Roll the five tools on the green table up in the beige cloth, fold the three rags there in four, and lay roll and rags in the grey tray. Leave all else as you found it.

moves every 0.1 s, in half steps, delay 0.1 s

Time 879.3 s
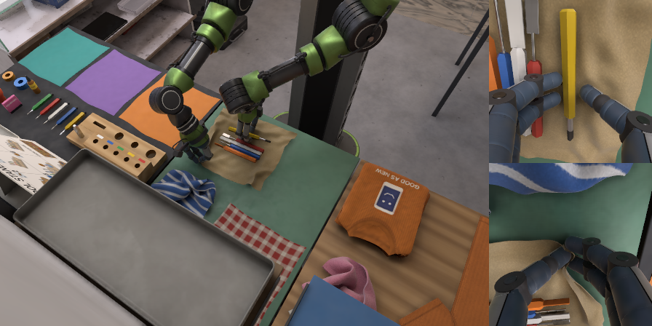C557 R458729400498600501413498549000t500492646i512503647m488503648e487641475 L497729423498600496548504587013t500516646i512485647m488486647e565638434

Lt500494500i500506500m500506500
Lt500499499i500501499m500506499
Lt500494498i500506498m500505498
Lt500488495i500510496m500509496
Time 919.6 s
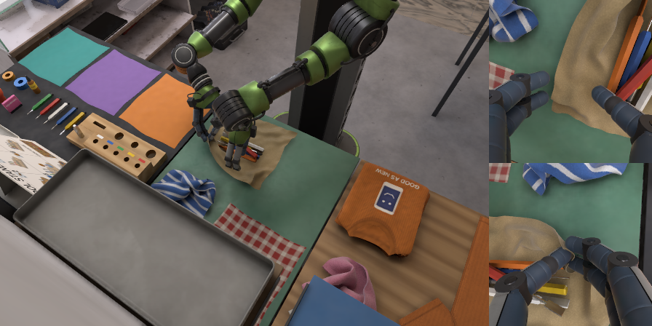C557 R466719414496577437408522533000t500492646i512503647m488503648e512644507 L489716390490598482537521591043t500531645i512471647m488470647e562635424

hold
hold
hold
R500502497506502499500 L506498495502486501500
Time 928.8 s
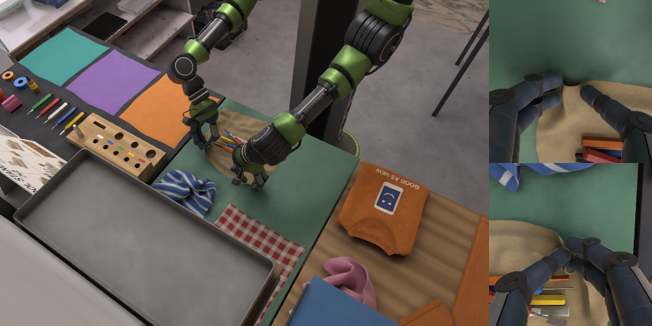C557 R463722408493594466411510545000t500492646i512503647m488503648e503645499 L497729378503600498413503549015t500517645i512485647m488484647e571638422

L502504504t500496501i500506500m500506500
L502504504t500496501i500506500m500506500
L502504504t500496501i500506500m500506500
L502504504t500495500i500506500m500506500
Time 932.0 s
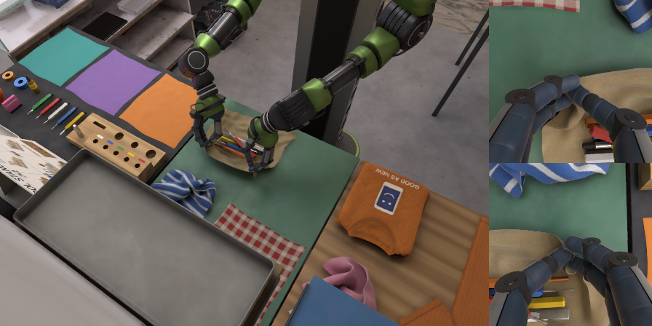C557 R463721409480588458412503547000t500492646i512503647m488503648e508644507 L500720385477590463419504559000t500506645i512501645m488495646e596645443

hold
hold
hold
hold
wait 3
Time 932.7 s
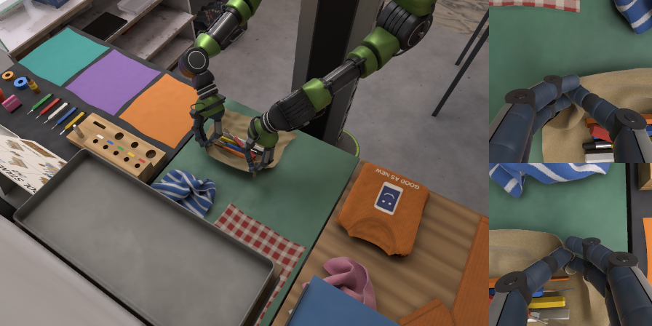C557 R464721409480588458412503547000t500492646i512503647m488503648e508644507 L501720385477590463419504559000t500506645i512501645m488496646e596645443

hold
hold
hold
hold
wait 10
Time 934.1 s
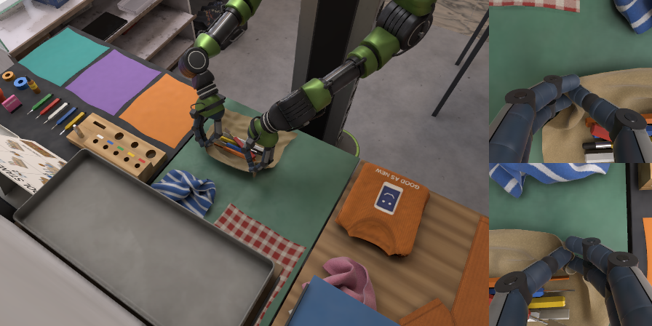C557 R464721409480588458412503547000t500492646i512503647m488503648e508644507 L501720385477590463419504559000t500506645i512501645m488496646e596645443

hold
hold
hold
hold
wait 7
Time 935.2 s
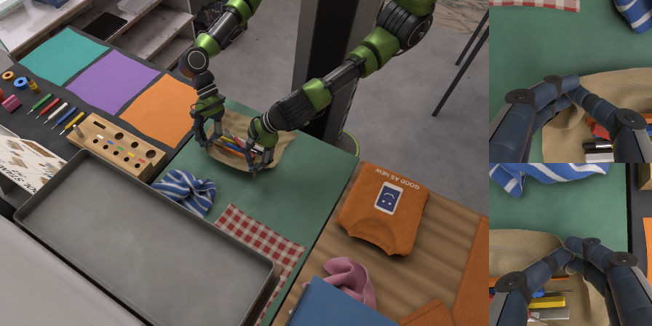C557 R464721409480588458412503547000t500492646i512503647m488503648e508644507 L501720385477590463419504559000t500506645i512501645m488496646e596645443

hold
hold
hold
hold
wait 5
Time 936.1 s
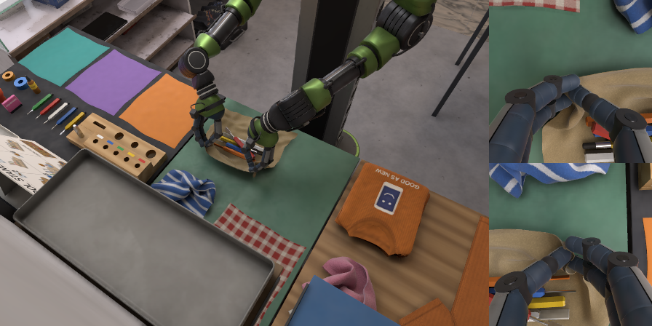C557 R464721409480588458412503547000t500492646i512503647m488503648e508644507 L501720385477590463419504559000t500506645i512501645m488496646e596645443

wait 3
R502496504494502505500 L505498506494504505500
R502494507487502510500 L512496511488510513500
R503494512482502514500 L515496516482512517500
R505494514482502514500 L517494518481514518500
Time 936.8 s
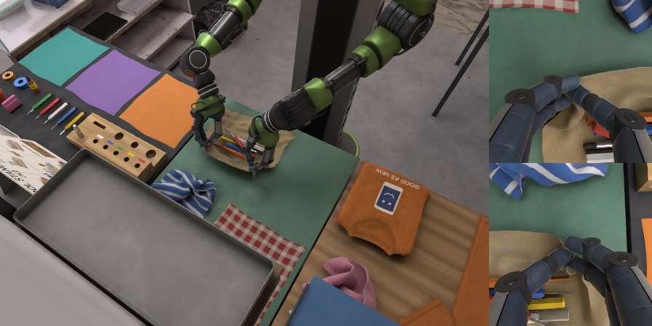C557 R464720409477586454412502548000t500492646i512503647m488503648e511644510 L501720386472587460421503562000t500506645i512501645m488495646e600645446

R506496515482502514500 L517496518480512517500
R505496514481504515500 L517498518480514517500
R506498515481504515500 L517500518480512517500
R508500516481502515500 L514498518481512518500
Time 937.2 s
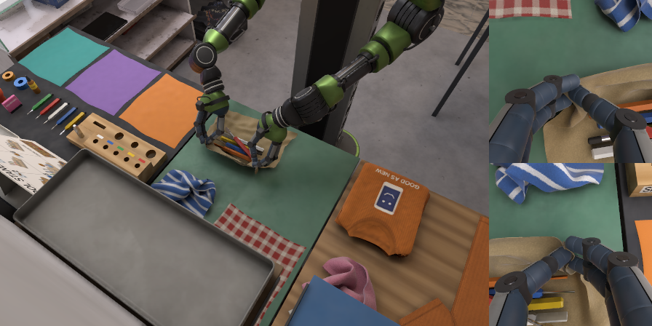C557 R464719411470579447413500549000t500492646i512503647m488503648e514643513 L503719389461580454425503566000t500506645i512501645m488495646e605645449

R510502517479502514500 L516500522480510520500
R510502520476500515500 L516502522480510523500
R512504524474500515500 L517504523479508524500
R513504525472500517500 L517506523479506524500
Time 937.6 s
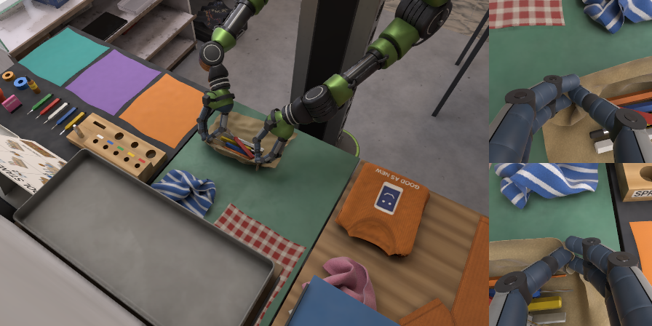C557 R465719414462567436413499550000t500492646i512503647m488503648e518641519 L506719392448567447430502571000t500506644i512501645m488495647e612644454

R515506526472500517500 L516506522477506523500
R513506525474500515500 L516506522479506521500
R513508525474500515500 L514506521479504521500
R512506524475500513500 L514506521481502521500
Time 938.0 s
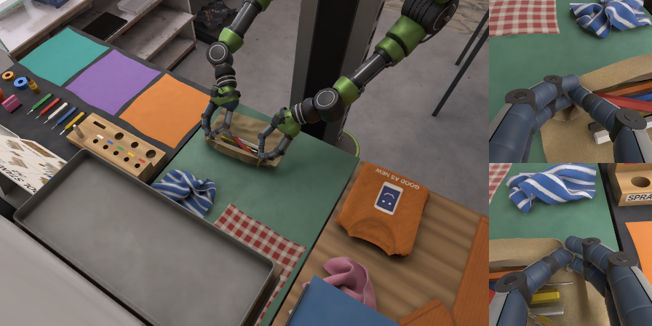C557 R468720418457552427413499550000t500492646i512503647m488503648e522640521 L508720396438552442432502574000t500506644i512501645m488495647e615643456

R512508524475500513500 L513510522481500521500
R511510521476500515500 L511510521481500521500
R511512521476500515500 L511512518481500521500
R511510518478500513500 L511510516483500520500
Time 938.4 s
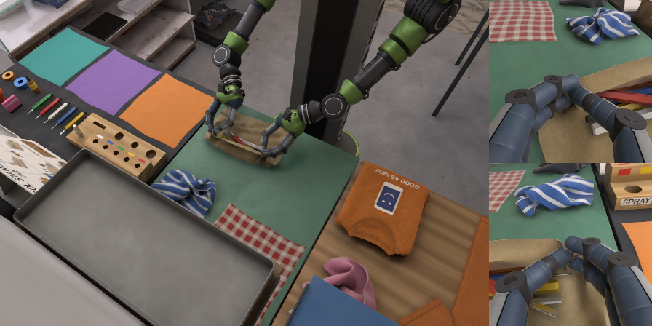C557 R470721422453537420414499550000t500492646i512503647m488503648e523640520 L510721400432537437432501574000t500506644i512501645m488495647e615643455

R508506513484500508500 L507506510488500513500
L504502505
L502500501498500503500
L502500501
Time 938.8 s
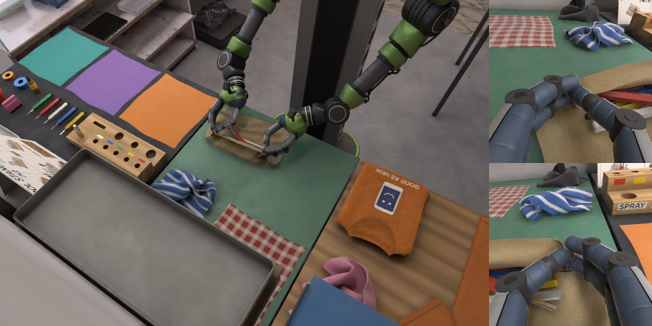C557 R471722424451528417414499550000t500492646i512503647m488503648e522641518 L511722401430528435432501573000t500506644i512501645m488495647e614643453

hold
hold
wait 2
R500500503
hold
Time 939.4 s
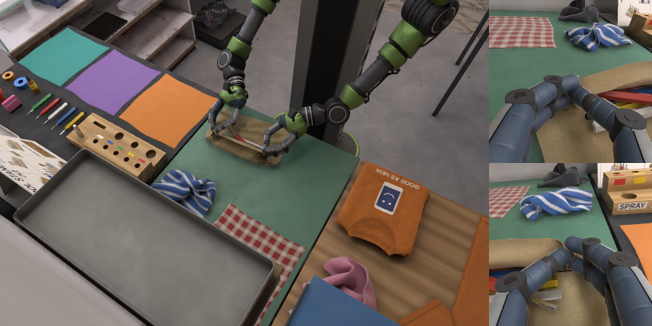C557 R471722424452528417414499550000t500492646i512503647m488503648e522641518 L511722401430528435432501573000t500506644i512501645m488495647e614643453

hold
R500500500
hold
hold
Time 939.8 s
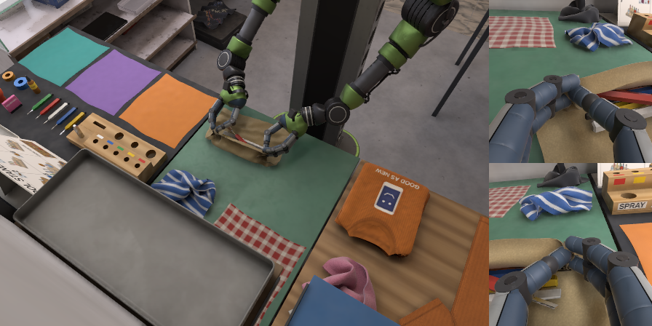C557 R471722424452528417414499550000t500492646i512503647m488503648e522641518 L511722401430528435432501573000t500506644i512501645m488495647e614643453

hold
hold
hold
hold
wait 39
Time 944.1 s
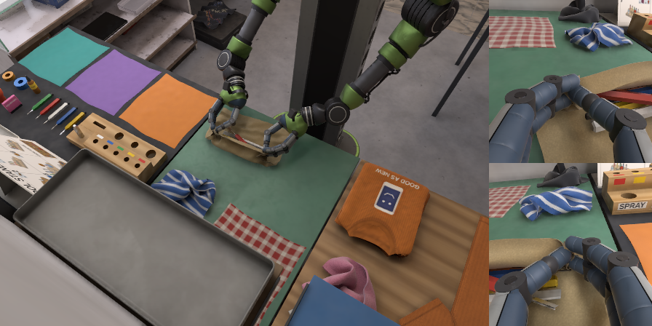C557 R471722424452528417414499550000t500492646i512503647m488503648e522641518 L511722401430528435432501573000t500506644i512501645m488495647e614643453

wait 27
Rt500517492i500487494m500486493 Li500508496
Rt500510494i500494495m500493495 Lt500494497i500501498m500505497
R502498501t500496498i500507498m500507498 L500498503t500506499i500488500m500493499
Rt500487500i500516500m500517499 Lt500515501i500481501m500485500
Rt500485501i500517501m500518500 Lt500517501i500481501m500484500
Ri500514501 Lt500513502
